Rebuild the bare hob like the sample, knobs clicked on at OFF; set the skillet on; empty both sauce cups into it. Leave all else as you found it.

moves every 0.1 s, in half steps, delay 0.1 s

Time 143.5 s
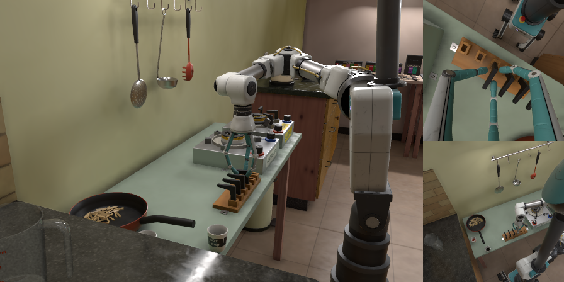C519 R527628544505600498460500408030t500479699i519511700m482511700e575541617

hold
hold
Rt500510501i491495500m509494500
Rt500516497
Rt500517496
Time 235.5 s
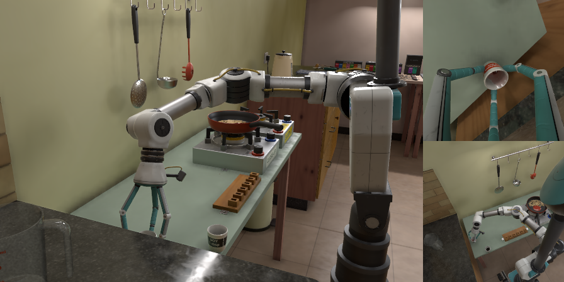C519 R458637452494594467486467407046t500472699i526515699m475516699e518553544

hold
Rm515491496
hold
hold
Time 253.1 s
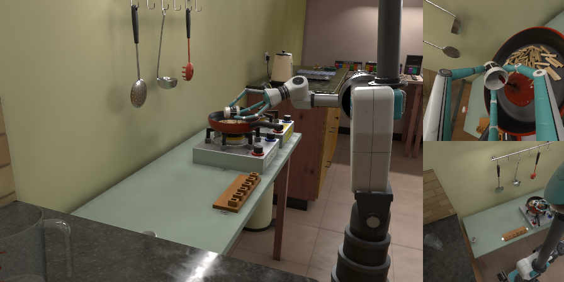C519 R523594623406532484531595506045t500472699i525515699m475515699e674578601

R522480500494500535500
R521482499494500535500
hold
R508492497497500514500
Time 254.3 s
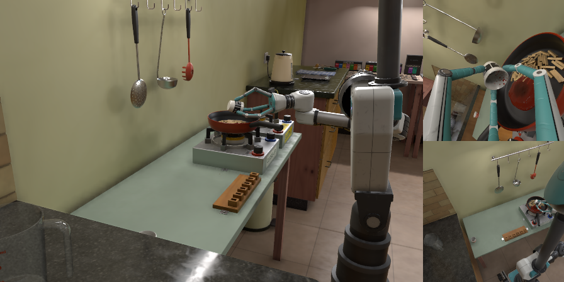C519 R527589623402507484507600501045t500472699i525515699m475515699e675598590

hold
hold
R502496496
hold
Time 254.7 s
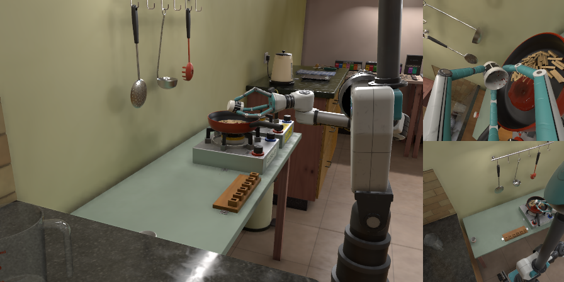C519 R527589623402508484507600501045t500472699i525515699m475515699e675598590

hold
hold
hold
hold
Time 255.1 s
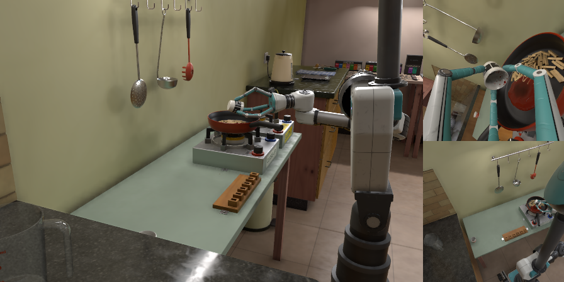C519 R527589623402508484507600501045t500472699i525515699m475515699e675598590

hold
hold
hold
hold
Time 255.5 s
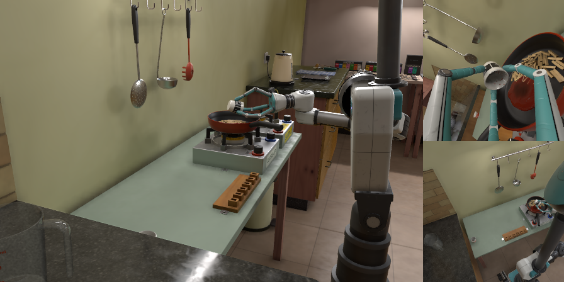C519 R527589623402508484507600501045t500472699i525515699m475515699e675598590

hold
hold
hold
hold
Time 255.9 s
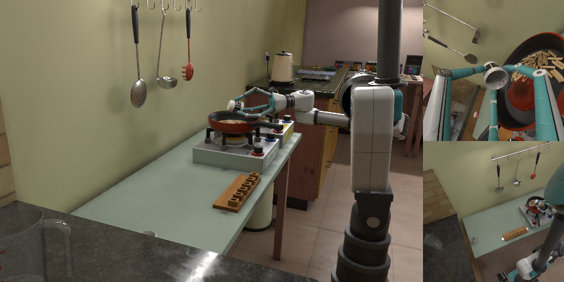C519 R527589623402508484507600501045t500472699i525515699m475515699e675598590

hold
hold
hold
hold
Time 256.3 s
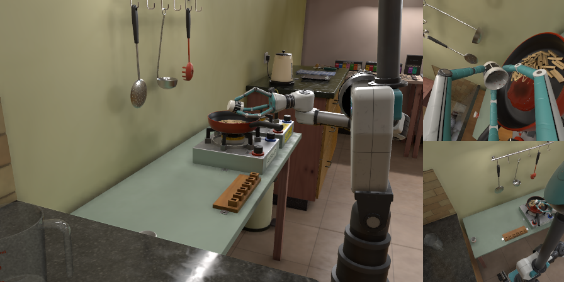C519 R527589623402508484507600501045t500472699i525515699m475515699e675598590

hold
hold
hold
hold
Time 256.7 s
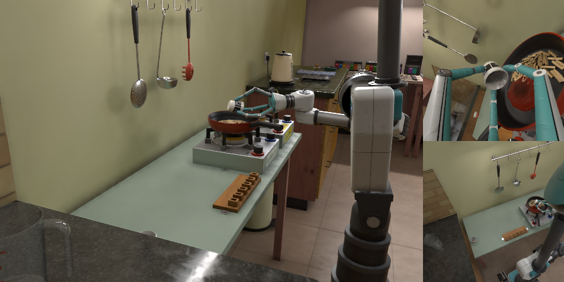C519 R527589623402508484507600501045t500472699i525515699m475515699e675598590

hold
hold
hold
hold
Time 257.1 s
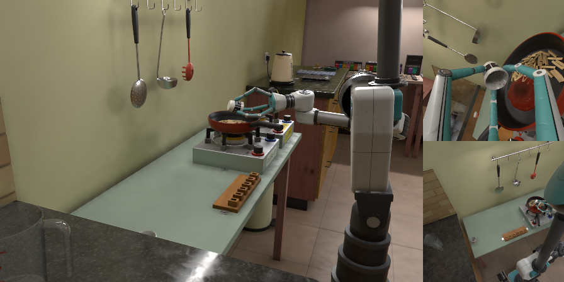C519 R527589623402508484507600501045t500472699i525515699m475515699e675598590

hold
hold
R495502496502500489500
R488508496505500478500
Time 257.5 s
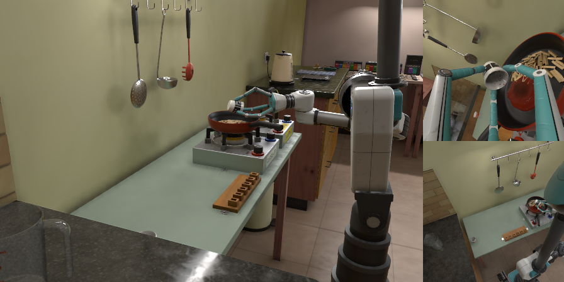C519 R527589623402508484507600501045t500472699i525515699m475515699e675598590

R480514494508500464500
R477518494508500457500
R478520493509500451500e481372567
R480520491509500451500e468386561
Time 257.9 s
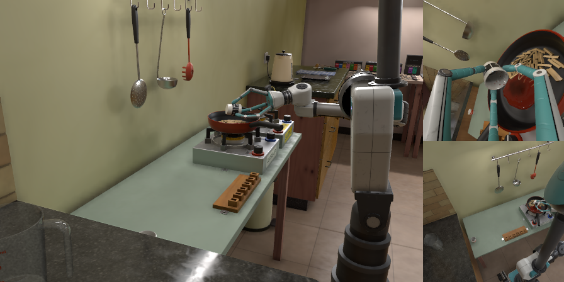C519 R524593623404524484523597505045t500472699i525515699m475515699e675584598

R481516493509500451500
R482510495509500451500
R484502494508500450500
R484494494509500449500
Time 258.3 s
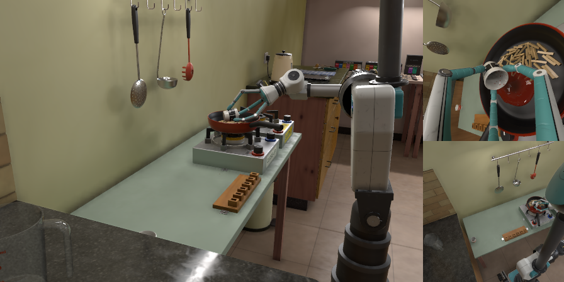C519 R522598622414550486549587509045t500472699i525515699m475515699e670566607

R484486494509500449500
R485482495509502449500e406472549
R485480495508502450500
R485480495508502450500
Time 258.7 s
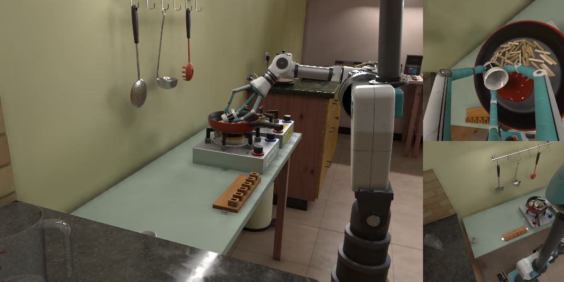C519 R520598622432573489572568513045t500472699i525515699m475515699e657557616

R482476488509500451500
R482470476509500451500
R475460454511500450500
R471448433509500449500
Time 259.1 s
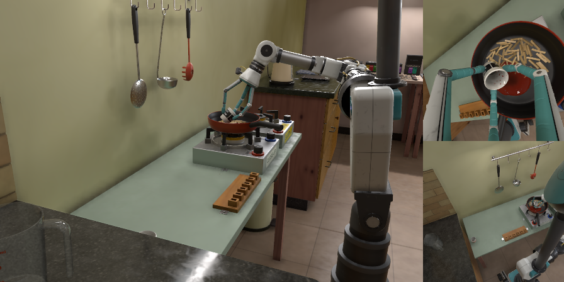C519 R519596621455589492588545515045t500472699i525515699m475515699e638553623

R467440416509502449500
R465440406508504450500
R465450391507510455500
R468466378503516460500e362452478
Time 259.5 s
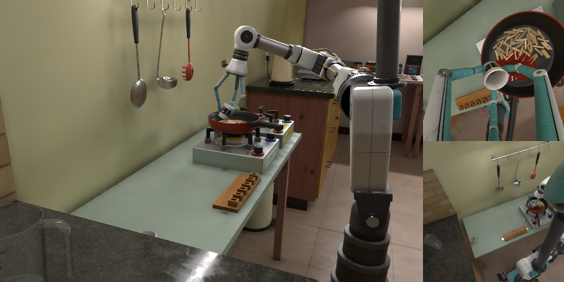C519 R515589610483598497597518516045t500472699i525515699m475515699e611545625

R475492366498524471500
R481514364494530483500
R487532363491534489500
R488540365491536494500
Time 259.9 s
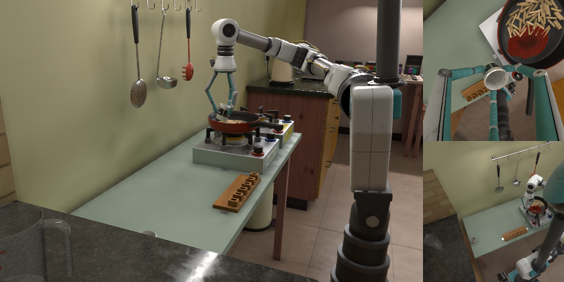C519 R512586589501600498600499505045t500472699i525515699m475515699e590538622

R487542363491538494500
R487542363491538494500e442506480
R487542363490538495500
R488542365490538495500
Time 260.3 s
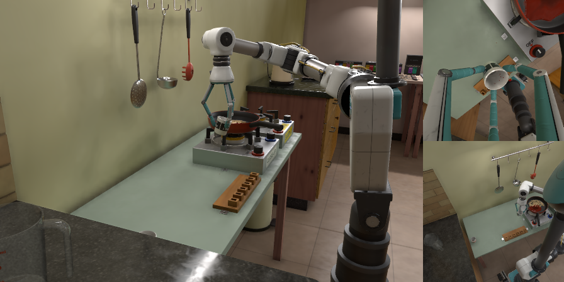C519 R509593567504600493599495484045t500472699i525515699m475515699e579540618

R488540365491538494500
R488540365492538491500
R487542363492538491500
R487542363492538491500e426512455
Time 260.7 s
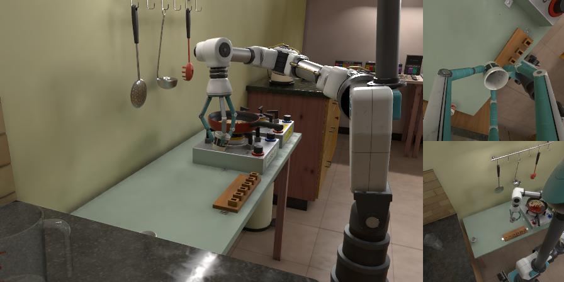C519 R507600544506599487593490463045t500472699i525515699m475515699e567541613

R487542363492538491500e429510453
R488542365492538491500
R488542365492538491500
R488542365493538490500
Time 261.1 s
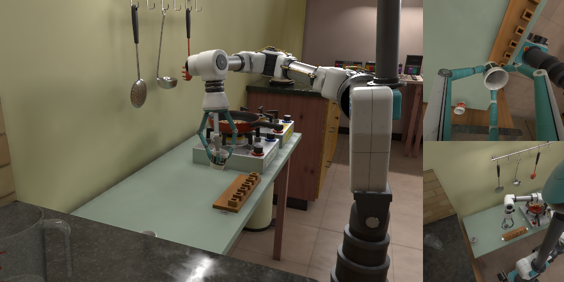C519 R505608522508598481582483445045t500472699i525515699m475515699e554542604

R488542365492538488500
R487542363492538488500
R487542363492538488500
R488542365492536488500
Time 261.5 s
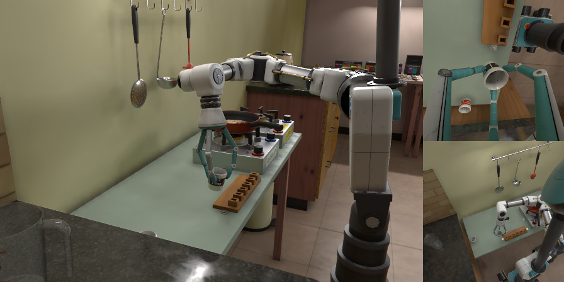C519 R503615499510597476567476429045t500472699i525515699m475515699e541545592

R488542365494536487500
R489544366494536487500
R490550378494532487500
R491556398495528489500e464534433
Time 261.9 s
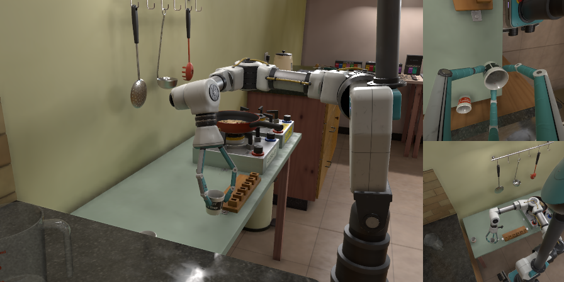C519 R501622476512595471548469418045t500472699i525515699m475515699e530550578

R496564431496520493500
R498566461
R501558483
R500544493
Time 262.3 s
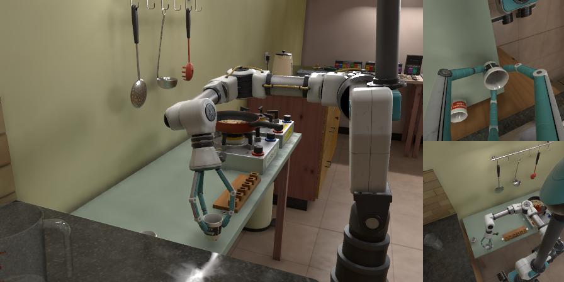C519 R500632463513594467536465413045t500472699i525515699m475515699e525556568

R501526497
hold
hold
R502502499t500507499i489494498m511493497
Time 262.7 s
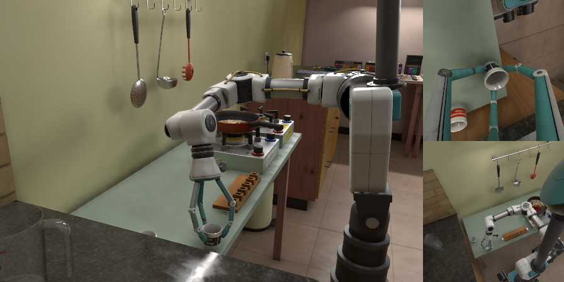C519 R499638462512593466535464414045t500473699i525515698m474516699e525559568

Rt500502499i496498499m504498499
Rt500499500i501500500m499500500
Rt500498500i501500500m499500500
Rt500498500i501500500m499500500
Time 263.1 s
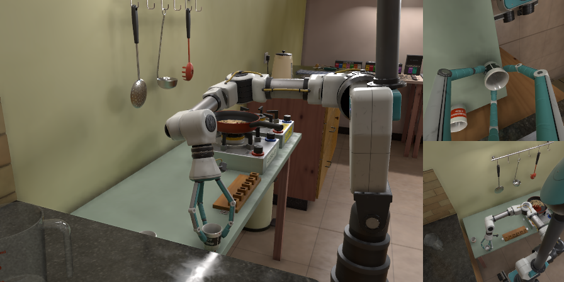C519 R499638462512593466535464414047t500472699i526516699m473516699e525559568

Rt500497500i502501500m498501500
R502496499t500493500i505503500m495503500
R502492499t500488500i510505500m491505500
R501476497t500485501i514507501m487507501
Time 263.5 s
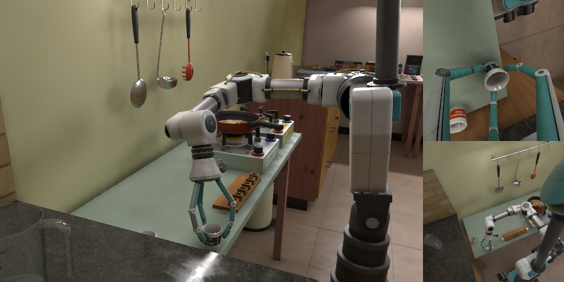C519 R499638462512593466535464414054t500467699i529518699m470518699e525559567

R501458497t500484501i516508501m485508501
R502442499t500487500i512507500m488506500
R499434503t500492500i506503500
R495426515i502501500
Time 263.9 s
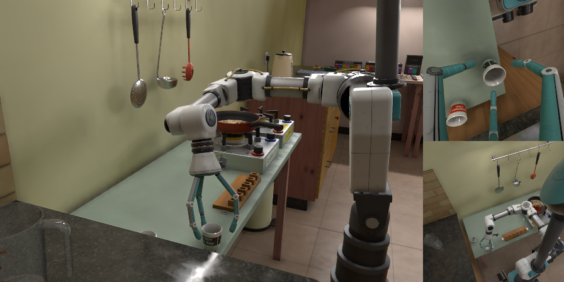C519 R499633462512593466535464414094t500447700i547527700m454527700e525556568

R488418529t500499500
R481410548
R476406559
R479414559
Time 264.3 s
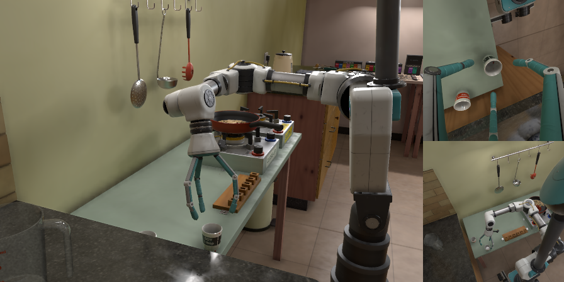C519 R498620466512593466535464414100t500444700i549528700m451528699e527550571

R482428550
R489454531
hold
hold
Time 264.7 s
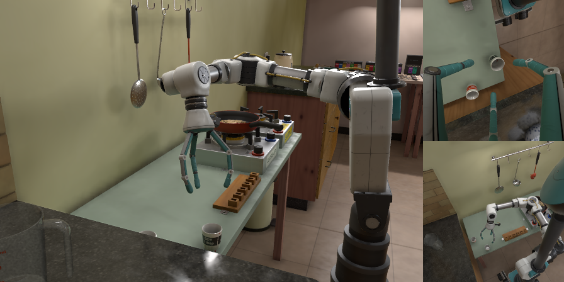C519 R494608475512593466535464414100t500444700i549528700m451528699e530544577

hold
hold
hold
hold
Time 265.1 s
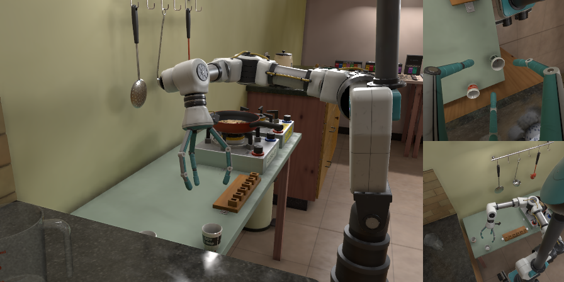C519 R494607476512593466535464414100t500444700i549528700m451528699e530544577

R501500497
hold
hold
hold
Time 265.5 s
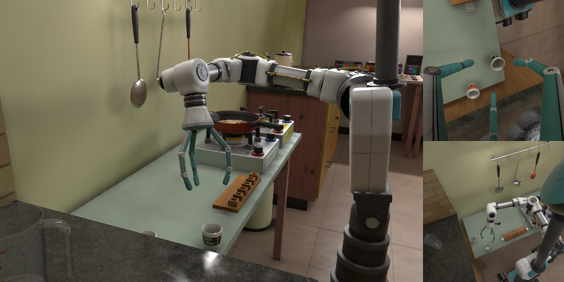C519 R494607476512593466535464414100t500444700i549528700m451528699e530544577

hold
hold
hold
hold
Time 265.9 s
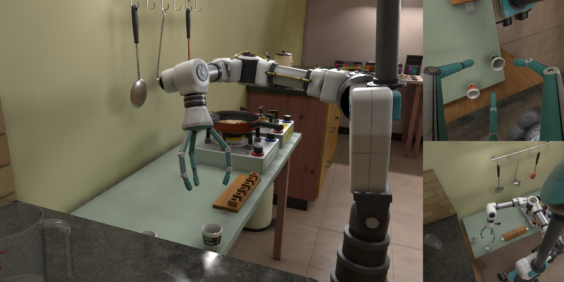C519 R494607476512593466535464414100t500444700i549528700m451528699e530544577

hold
hold
hold
hold
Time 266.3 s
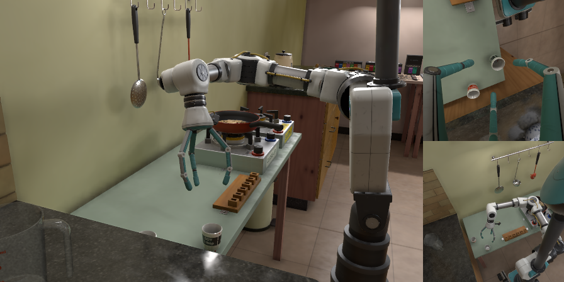C519 R494607476512593466535464414100t500444700i549528700m451528699e530544577

hold
hold
hold
hold
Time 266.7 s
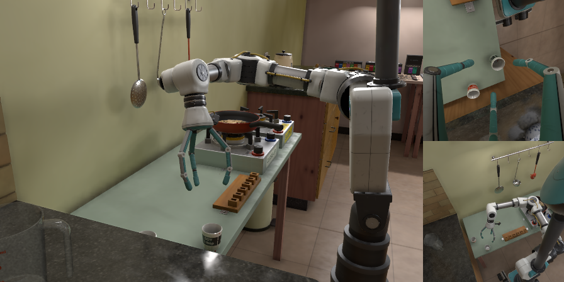C519 R494607476512593466535464414100t500444700i549528700m451528699e530544577

done
